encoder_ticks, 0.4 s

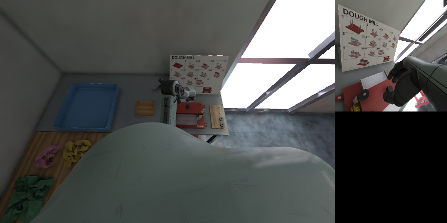R joints 24 6 122 -29 -102 40, 468 -267 1005, 1 0 -100, 22 -98 0, 38, tips 20 28 149, 30 84 150, 8 84 150, -13 48 79. Torso joints 739. Base. Camera 90 -21 1699, 43 -16 -89, -34 -94 0
2323,2118,3439,1716,885,2508,38,20,28,149,30,84,150,8,84,150,-13,48,79,739,0,0,2048

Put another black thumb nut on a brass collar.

2517,2082,3428,1793,983,2410,38,20,28,149,31,85,150,8,85,150,-13,48,80,739,0,0,2048
